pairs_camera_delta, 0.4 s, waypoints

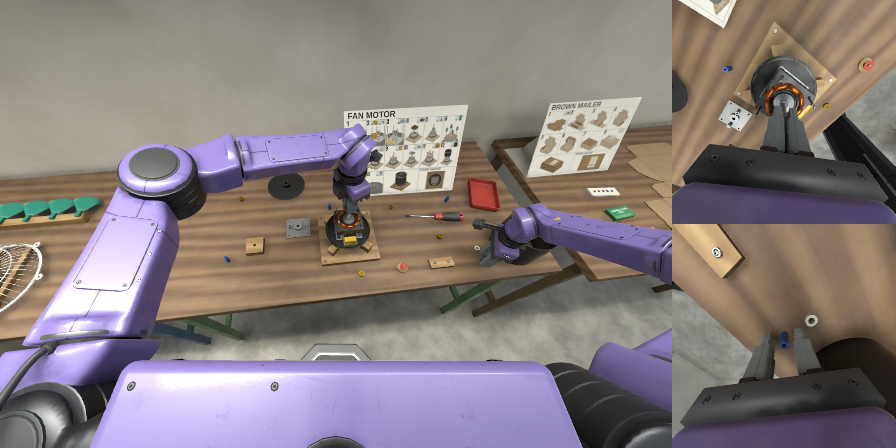R 477 108 748, 0 54 84, 33 -79 51, 30. L 39 -47 665, 1 54 84, 55 70 -45, 8. Base. Head 0 57. Camera 713, 0 -54 -84

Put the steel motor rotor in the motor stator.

R: position x=+0 y=+0 z=+0 rotation rx=+0.0 ry=+0.4 rz=-0.3 grip=-28 | L: position x=+0 y=+1 z=+1 grip=+15 | head pan=+0.0 tilt=-0.1
